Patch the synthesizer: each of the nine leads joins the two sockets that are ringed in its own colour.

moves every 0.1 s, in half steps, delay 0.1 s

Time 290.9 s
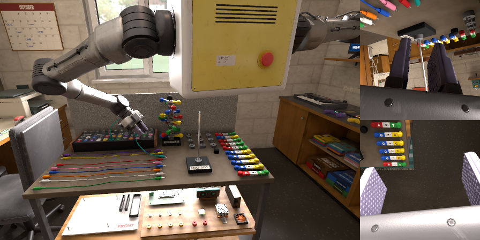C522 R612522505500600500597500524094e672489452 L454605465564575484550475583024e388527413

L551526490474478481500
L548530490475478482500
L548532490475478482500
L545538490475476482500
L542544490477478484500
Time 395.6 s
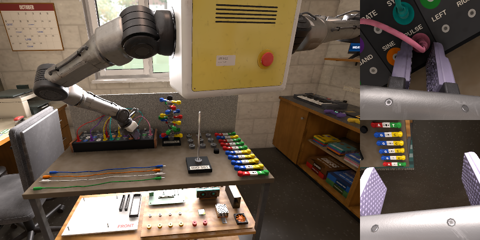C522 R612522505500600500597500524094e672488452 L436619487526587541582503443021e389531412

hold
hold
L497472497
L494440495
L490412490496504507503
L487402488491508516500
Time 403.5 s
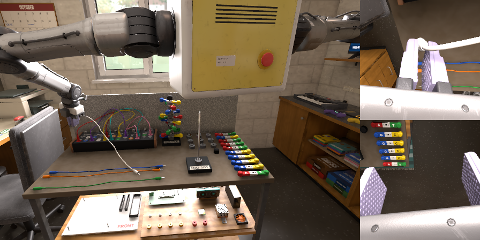C522 R612522505500600500597500524094e672488452 L367590468482596523594523475009e379505387

L510486551526476478500
L510498551526476478500
L508514546525478479500
L507536534525478479500
L503558523524478481500
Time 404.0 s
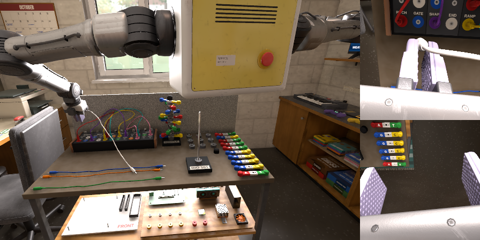C522 R612522505500600500597500524094e672488452 L369590480493592540600509496009e380507390

L499584510518484487500
L497598509510492493500
L491584527
L484558546
L480534550
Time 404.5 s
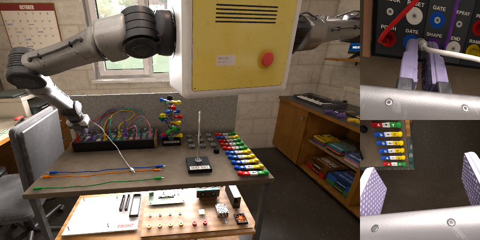C522 R612522505500600500597500524094e672488452 L368611485497587549600500507009e382518399

L484522537
L492512520
hold
hold
hold
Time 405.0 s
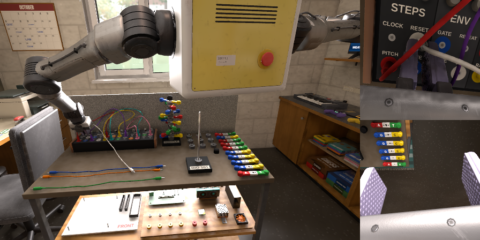C522 R612522505500600500597500524094e672488452 L366615492497587549600500507009e386524407

hold
hold
hold
L499502499
L497506497500502497500
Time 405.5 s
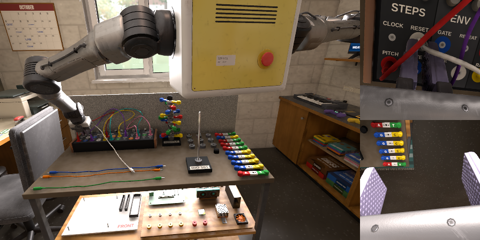C522 R612522505500600500597500524094e672488452 L366615492497587549600500507009e386524407

L499510499
L499512499
L500512500e503504508
L500514500e503504508
L501516499
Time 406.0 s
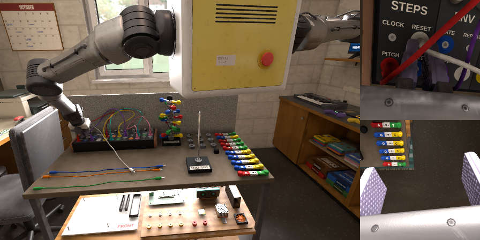C522 R612522505500600500597500524094e672488452 L365617491498587549600499506010e387526408

L504520496497500500500
L505524494
L507526493494500500500
L508530491493500499500
L508532491
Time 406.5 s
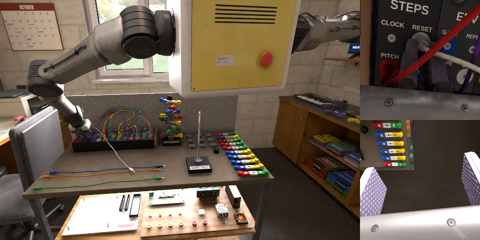C522 R611522505500600500597500524094e672488452 L365619492498587549600499506010e387527409

hold
hold
L505514494496500499500
L503504497500500500500
L501500499
L500496500499500499511
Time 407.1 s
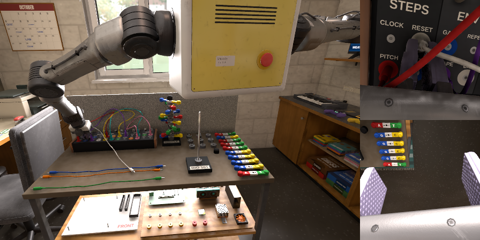C522 R612522505500600500597500524094e672489452 L365620492498587549600499506010e388528409

hold
hold
L500496500500500500500
hold
hold
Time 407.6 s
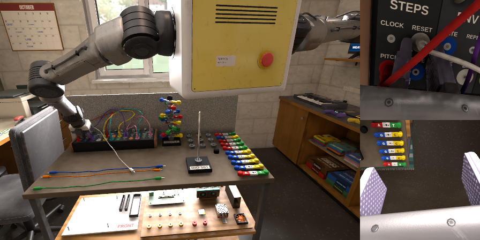C522 R612522505500600500597500524094e672488452 L365619492498587549600499506021e387528409

L500470494500500500503
L501438490
L498410484491496497500
L504402482483494492500e477432472
L514400480474490487500
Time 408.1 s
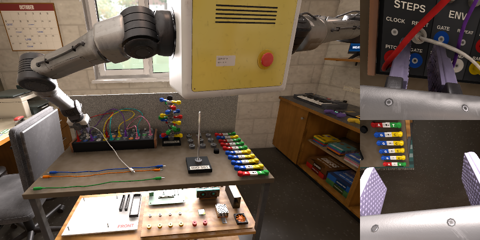C522 R612522505500600500597500524094e672488452 L365609489498588547600498507024e384520404

L525412471468488484500
L545440458466488484500
L564468444464488485500
L575498441464486485500
L578514444466486484500
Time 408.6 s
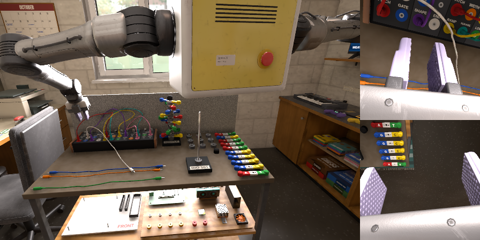C522 R612522505500600500597500524094e672488452 L375589479506598519597490520024e380507397

L579524445466488484500
L578526444466488484500
L576526445466488484500
L575524447466486484500e502504516
L576524448466486484500e503508520
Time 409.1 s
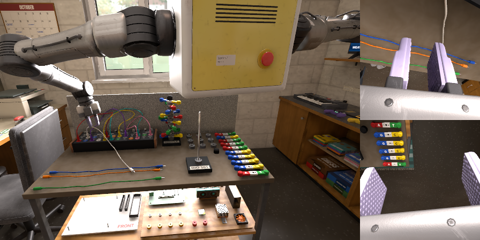C522 R612522505500600500597500524094e672488452 L393595466517598494593486534024e380509398

L574524451466488484500
L574524448466488484500
L574524448467488485500
L574524448467486485500
L572526450467486485500
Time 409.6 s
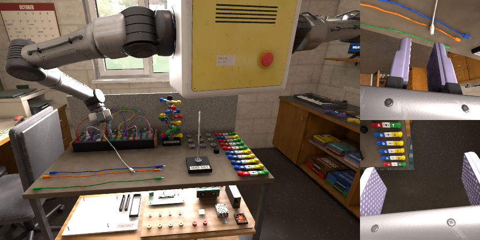C522 R612522505500600500597500524094e672488452 L412601452531589468587487548024e382513402

L572526450466488484500
L571528451466488484500
L569532453467486485500
L568536454467486485500e518538528
L562544457468488487500
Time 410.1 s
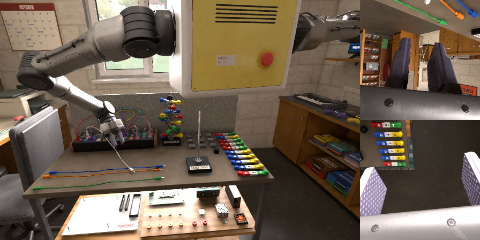C522 R612522505500600500597500524094e672488452 L430608439547571448579493561024e385521407

L554550463473490488500
L542552471483494492500
L528548479
L512530490
hold
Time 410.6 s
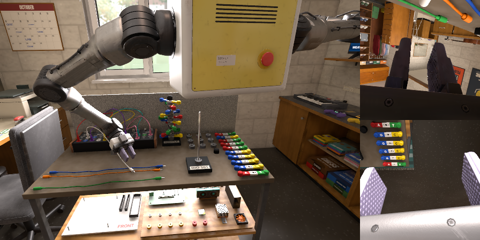C522 R612522505500600500597500524094e672488452 L443620430556555439574500568024e391532412

hold
hold
hold
hold
L497524500494504495500
L494546500490506490500
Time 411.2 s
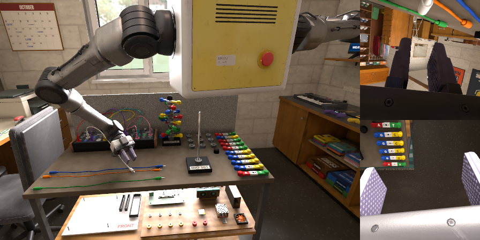C522 R612522505500600500597500524094e672488452 L443622430556556439574500568024e391533412

L497550500491506492500
L500540500
L499524499
hold
hold
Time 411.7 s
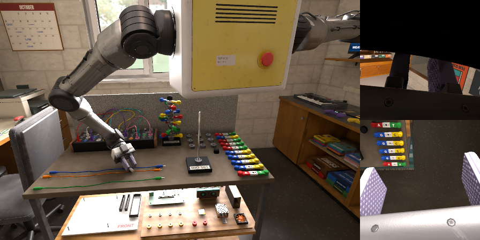C522 R612522505500600500597500524094e672488452 L443632430557550434576500565024e397542417

L499500501500500500476
hold
L500500500
hold
hold
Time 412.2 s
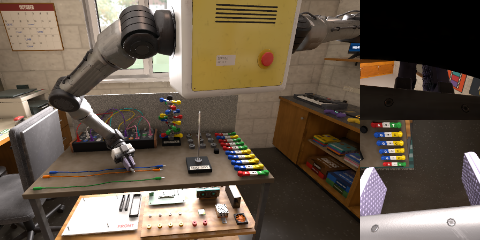C522 R612522505500600500597500524094e672488452 L443632430557550434576500565011e397542417

hold
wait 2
L495470506501502501500
L486438515506504503500e469450492
L475414529517506505500e457428484
L467406541526510508500e457422479
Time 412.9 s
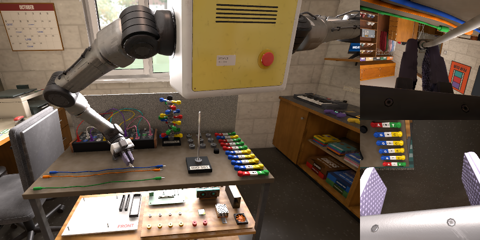C522 R612522505500600500597500524094e672488452 L440621433554554436578498563010e392533415

L459408552531512510500e463426476
L451416561533514509500e471436481
L445428567533514509500e478444485
L440434572534514510500
L437440575536514512500
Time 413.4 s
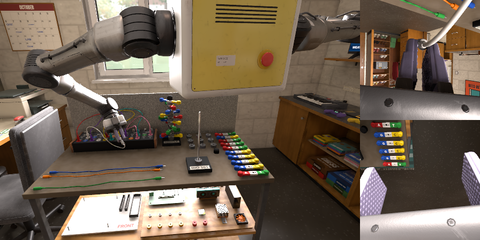C522 R612522505500600500597500524094e672488452 L429602447543574448584488552010e385519411

L436444577536514512500
L436446577536514512500
L436446577536514512500
L436448577536514512500
L436448577536514512500e496472499
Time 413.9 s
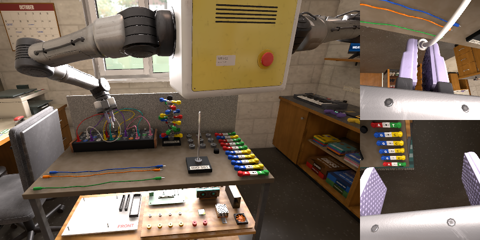C522 R612522505500600500597500524094e672488452 L411586469528592473592482535010e383509409

L434448575536514512500e497472506
L434448575536514512500
L434448575537514510500
L433452574537514510500
L433454571536512512500
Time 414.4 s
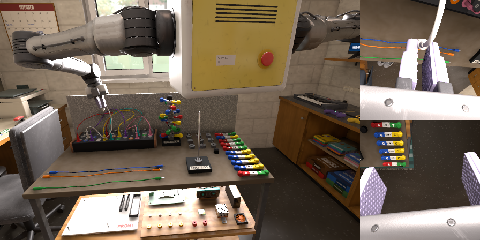C522 R612522505500600500597500524094e672488452 L394573488518598501597482517010e382504410

L434462564534512513500
L447492530530510509500
L466526490526510508500
L486558451526510508500
L501576435529512511500
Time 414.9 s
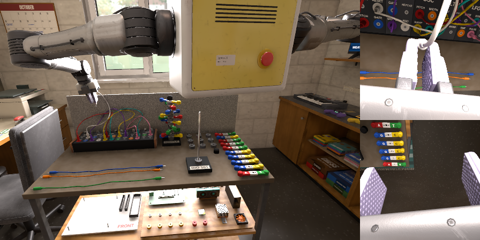C522 R612522505500600500597500524094e672488452 L383572495511597523599487504010e381504407

L505592442531512510500
L507600460533512509500e499520458
L505606477531512508500e502526486
L503604489529510508500e506534505
L500598494519506507500
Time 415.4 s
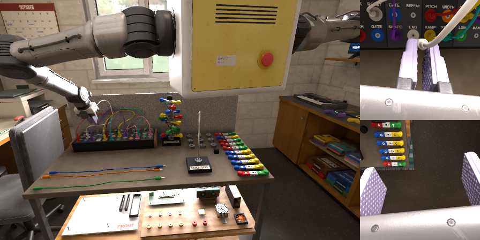C522 R612522505500600500597500524094e672488452 L384597483508587548600496491010e380509393

L501584499510504504500
L500564500
L499546501
L499524501
L500508500
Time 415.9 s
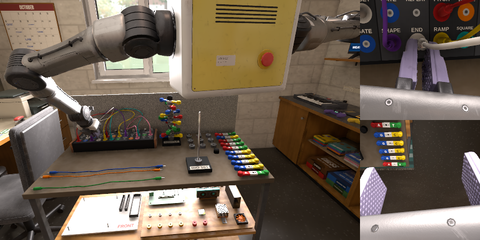C522 R612522505500600500597500524094e672488452 L384614483507584553599499488010e383519398

hold
hold
hold
L499504501503498500500
L497508500506498500500
L499512499
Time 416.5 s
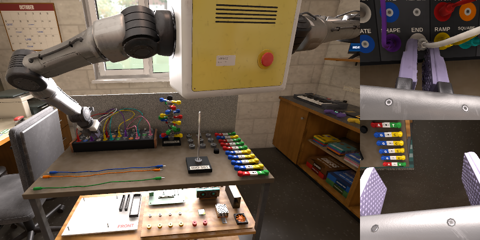C522 R612522505500600500597500524094e672488452 L384615483507584554599499489010e383519399

L499512499
L500512500501500501500
L500512500
L501516499499500501500
L501520496496500499500
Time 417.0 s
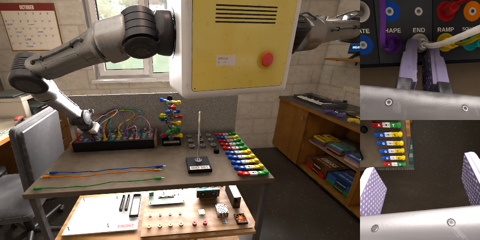C522 R612522505500600500597500524094e672488452 L384618483506582556599500489010e383521399

L503522494494500500500
L504524493494500500500
L505526491
L504526490494500500500
hold
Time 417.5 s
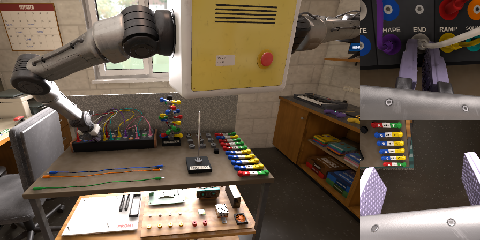C522 R611522505500600500597500524094e672488452 L384620483507583556599500489010e384523400

L504524490492500500500
hold
hold
L503514494494500500500
L501506499497500500500
L500500500500498500500
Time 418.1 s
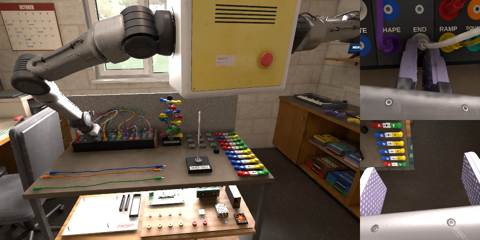C522 R612522505500600500597500524094e672488452 L383620483507583556599499489010e384523400

L500498500500498500511
hold
hold
hold
L500498500
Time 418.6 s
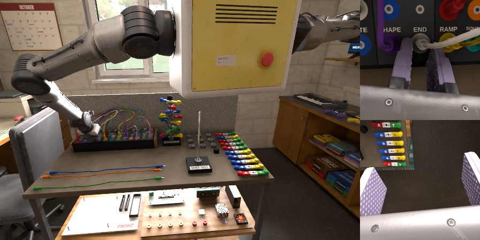C522 R612522505500600500597500524094e672488452 L383620483506583556599500490021e384523400

hold
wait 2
L501468496
L500436492499502501503
L493416487492508509500
L494418486482514516500
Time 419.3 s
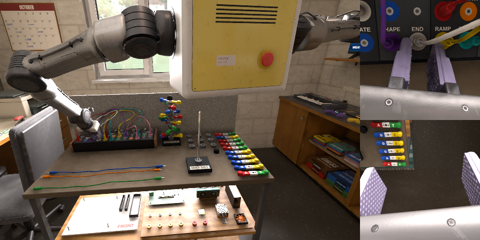C522 R612522505500600500597500524094e672488452 L384613482506583556599500489021e382519397

L497426486478518520500
L494436486477520525500e493462487
L490446479477522525500
L484454471474522525500
L479470461474520525500
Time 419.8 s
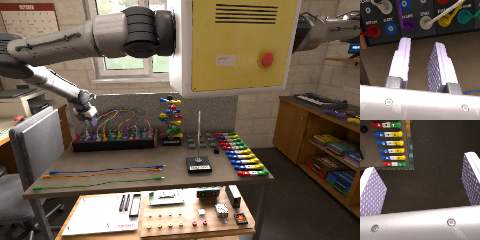C522 R612522505500600500597500524094e672488452 L381595478497592540595515473024e380508391

L475486457475520523500
L473502455475520523500
L472512454474522525500
L475520457475522526500
L475522460477520525500
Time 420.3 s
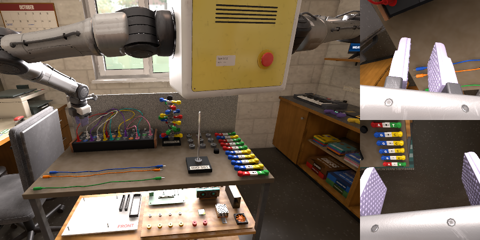C522 R612522505500600500597500524094e672488452 L374592466480596519581527449024e379505387

L475522460477520525500
L475522460474520525500
L476522461474522525500
L476522461477520525500
L476522461477520525500
